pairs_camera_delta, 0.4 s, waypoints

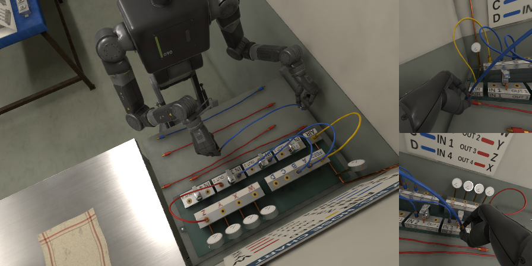R 71 69 946, 48 40 78, 18 83 -53, 1, tips 15 37 124, 17 59 125, 7 45 62, -10 43 56, -22 41 51. L 445 -116 1038, 1 79 61, -77 -39 51, 1, tips 15 -36 124, 17 -59 125, 7 -45 63, -10 -43 56, -22 -42 51. Base. Camera 1076, -7 -37 -93

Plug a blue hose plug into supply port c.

R: position x=+80 y=+25 z=-45 rotation rx=+7.3 ry=+14.1 rz=-2.2 grip=-1 thumb thumb_x=+5 thumb_y=+34 thumb_z=-18 index index_x=+6 index_y=-34 index_z=-19 middle middle_x=+0 middle_y=+0 middle_z=+0 ring ring_x=+0 ring_y=+0 ring_z=-1 little little_x=+1 little_y=+0 little_z=+0 | L: position x=+7 y=+28 z=-30 rotation rx=-8.4 ry=-15.4 rz=-2.9 grip=-1 thumb thumb_x=+3 thumb_y=-16 thumb_z=-5 index index_x=+2 index_y=+16 index_z=-6 middle middle_x=+0 middle_y=+0 middle_z=+1 ring ring_x=+0 ring_y=+0 ring_z=+0 little little_x=+0 little_y=+0 little_z=+0 | base forward=+0 left=+0 turn_left=+0.0
